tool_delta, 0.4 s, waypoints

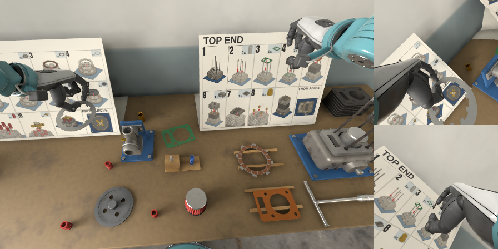R 272 250 432, 2 89 46, 0 -46 89, 18, tips 17 23 106, 17 70 108, 6 43 74. L -298 352 348, 9 99 5, -15 6 -99, 3, tips 18 -33 107, 22 -58 109, 6 -45 63. Base. Camera 1302, 0 79 61, 100 0 0

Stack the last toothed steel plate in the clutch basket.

R500500501502500500501t500499500i499500500m500500500 L472521504502500489497t503486492i499513492m500501500 B500500500
